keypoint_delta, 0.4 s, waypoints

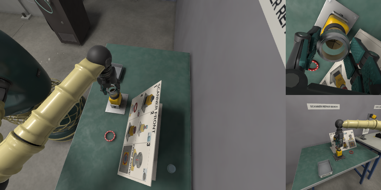R -150 625 348, 0 100 0, 100 0 9, 53. Camera 813, 1 89 45, 100 -2 0

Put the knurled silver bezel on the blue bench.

R443492449511500517490500484
